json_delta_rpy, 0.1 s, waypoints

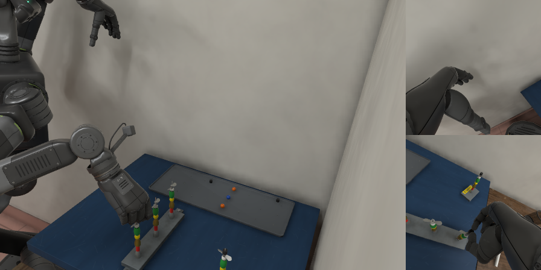R 190 -588 151, 12 19 -97, 41 -90 -13, 0, tips 18 35 107, 19 55 108, 7 44 66, -10 41 59, -22 40 54. L 298 -96 469, 1 10 -99, -85 -52 -6, 96, tips 15 12 123, 21 -106 124, 4 -106 125, -13 -107 122, -28 -104 102. Base. Camera -30 -1172 693, 50 74 -45, 84 -54 6

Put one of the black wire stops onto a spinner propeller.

{"right": {"position": {"x": -0.3, "y": 0.4, "z": -1.3}, "rotation": {"roll": 1.3, "pitch": 1.0, "yaw": 0.1}, "thumb": {"thumb_x": 0.4, "thumb_y": 3.2, "thumb_z": -1.7}, "index": {"index_x": 0.6, "index_y": -3.8, "index_z": -2.0}, "middle": {"middle_x": 0.0, "middle_y": 0.1, "middle_z": 0.0}, "ring": {"ring_x": 0.7, "ring_y": -0.4, "ring_z": 0.4}, "little": {"little_x": 0.5, "little_y": 0.0, "little_z": 0.0}}, "left": {"position": {"x": 0.2, "y": 0.0, "z": 0.4}, "rotation": {"roll": 0.1, "pitch": 0.0, "yaw": 0.0}}, "base": {"forward": -0.3, "left": -0.2, "turn_left": 0.0}}
